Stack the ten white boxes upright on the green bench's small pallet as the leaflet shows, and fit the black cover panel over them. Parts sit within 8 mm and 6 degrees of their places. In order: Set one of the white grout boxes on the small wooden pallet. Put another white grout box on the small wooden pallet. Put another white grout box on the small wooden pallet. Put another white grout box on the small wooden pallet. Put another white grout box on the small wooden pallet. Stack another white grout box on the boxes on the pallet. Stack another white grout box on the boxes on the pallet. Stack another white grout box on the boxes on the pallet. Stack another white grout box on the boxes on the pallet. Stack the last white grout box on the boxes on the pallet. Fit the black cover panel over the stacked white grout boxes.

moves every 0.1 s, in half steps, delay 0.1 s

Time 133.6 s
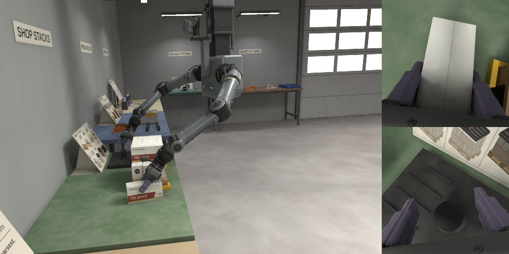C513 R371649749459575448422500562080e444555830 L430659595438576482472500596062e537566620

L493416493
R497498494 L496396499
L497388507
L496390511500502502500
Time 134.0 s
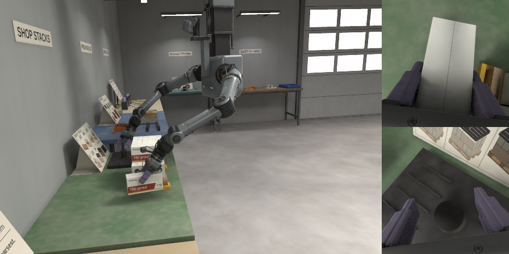C513 R372649749459575448421500562080e444555830 L431645596438576482472500596062e542559615

L495392519500504502500
L498396535500506502500
L499410551500510502500
L500440569500512502500
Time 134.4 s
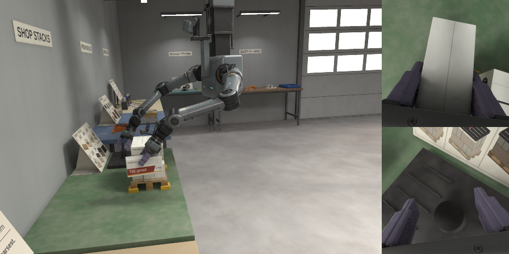C513 R372649749459575448422500562080e444555830 L431624602438576483474500597062e547550610

L502468579500512502500
L503484573500512502500
L502490557500510502500
L501492538500508502500
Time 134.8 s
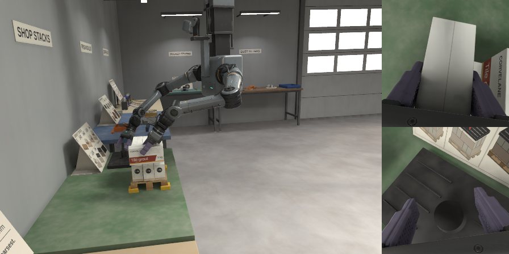C513 R372649749459575448422500562080e444555830 L432617618436576489483500599062e549548609

L500492524
L500492510
hold
hold
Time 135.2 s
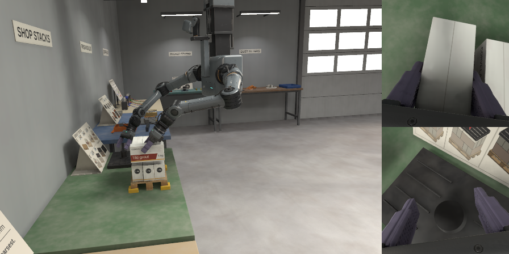C513 R372649749459575448422500562080e444555830 L432616624435576492487499599062e549549609

hold
hold
hold
L497492496
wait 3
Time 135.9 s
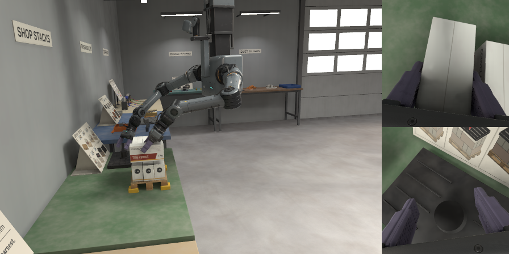C513 R372649749459575448422500562080e444555830 L432616624435575492487499599062e549549609

L502504500
L502514500498502498500
L500520502
L498518502500500500500
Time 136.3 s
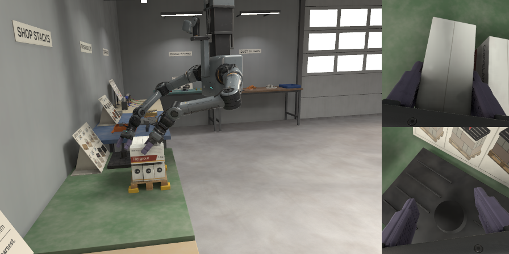C513 R372649749459575448422500562080e444555830 L432619624435576491487500599062e549550610

L499516504
L499516504500500500515
L498510502500500500503
hold
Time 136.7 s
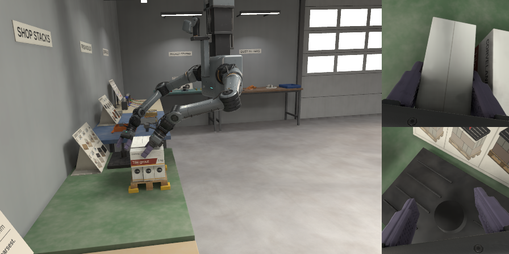C513 R372649749459575448422500562080e444555830 L432623625435576492487500599062e548552610

hold
hold
hold
hold
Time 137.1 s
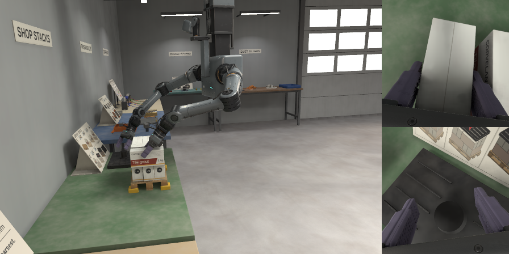C513 R372649749459575448422500562080e444555830 L432623625435576492487500599065e548552610

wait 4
L502502502
hold
L502502502
hold
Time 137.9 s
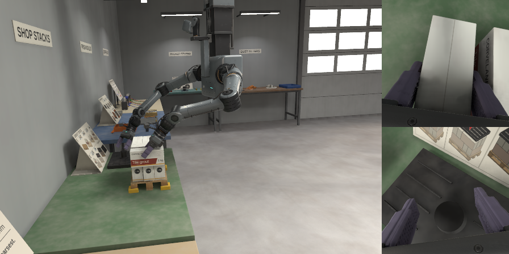C513 R371649749459575448422500562080e444555830 L432624625435576491487500599065e548552610

hold
R500518502 L502486502504500487500
R500538502 L506472501509504474500
R502550498 L508460501518510476500
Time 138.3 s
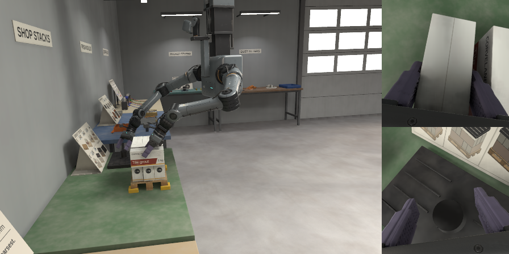C513 R372652749459575449422500562080e444556829 L433622625440580494488499599066e547552610

R500554498 L516462501525514483500
R502548500 L522476500530516486500
R504532501500500500460 L521488502532516488500
R498516500500500500460 L515496503533516490500
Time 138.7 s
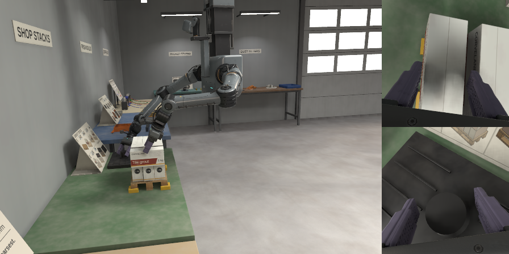C513 R372663748459575448421500562080e445562823 L437616626452586516497480598065e544547610

R498512502500500500460 L511502502533516490500
L508508499533516492500
R500502500500500500465 L506510499533514494500
L503512504532512496500
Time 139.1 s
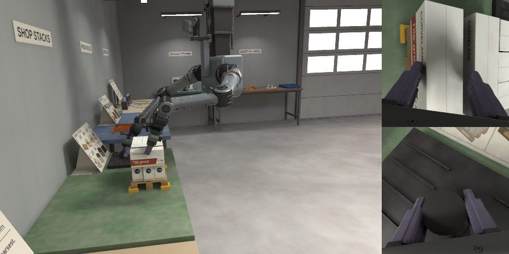C513 R372665749459575448421500562052e446564822 L439617626461581543507456590065e539547611

L500508510530512497500
L500506522518508499500
L498506531
R501500504 L497504529
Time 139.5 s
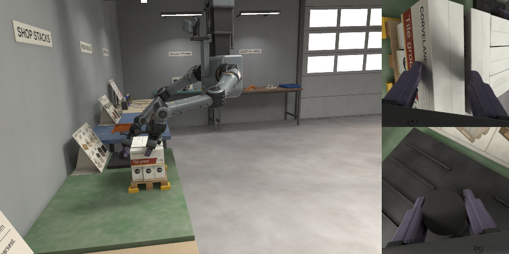C513 R372665748459575448421500562051e446564821 L439618628465573558511441580066e531548614

L496500521502500500500
L499500514
hold
hold
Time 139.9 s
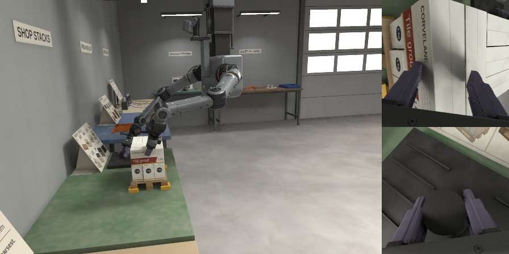C513 R372665748459575448421500562051e446564822 L439618630465573559511441580066e531549614

hold
R500484502 L497494496
R500464502 L496486489
R496436499 L496478489
R496416499 L498472490496498501500
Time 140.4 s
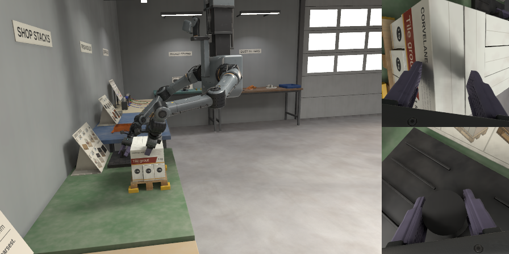C513 R372662749459576449422500562051e446562824 L439616630465573559511441580065e530548614

R498400498 L504474477491494504500
R500392498 L507482462485488507515
R501388496e493438538 L511490447479482508500
R502388491 L512494441475480509500
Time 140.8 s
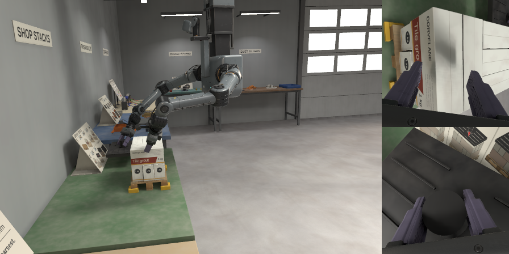C513 R372641749459575449422500562051e444551834 L439611624460575552509446584065e536546611

R507390482 L513496437476480511500
R513394473 L515500436475482509500
R523400459 L514502434473482509500
R531410448 L512500435473482509500
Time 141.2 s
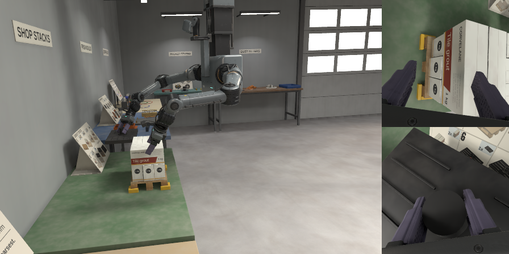C513 R374618746459575449422500562051e443539840 L442611610449580531499464593080e549544608

R539422434 L516504434473482507500
R545434425 L514508434473482507500
R550448418e481480453 L515512438472482505500
R553460413e480480445 L514518445476484504500
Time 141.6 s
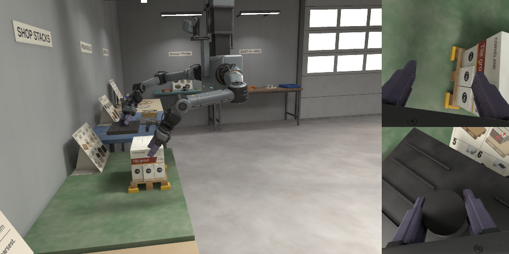C513 R382601732459575449422500562051e440533836 L446611596442581506487484598080e558542607

R555470411 L512526453480488504500
R557480410 L510532466484492503500
R559488410500498500500 L505528481490496502500
R558492408 L502522491
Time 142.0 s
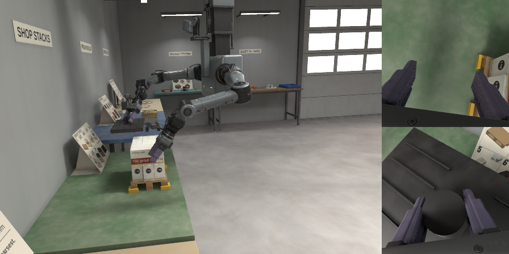C513 R395595713459575448422500562051e436531822 L448617585440579488478498598080e561543607

R557494410 L499510496
R557496410 L500504498500498500500
R557498410
R557498410 L498500502
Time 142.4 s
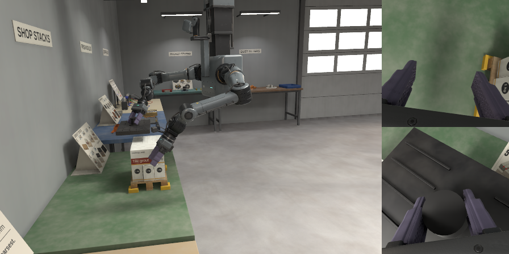C513 R408594692460575448421500562051e435532803 L449620584440579486477500597080e561544607

R559496410498498500500
R559496410e522496409
R556500415
R550502420
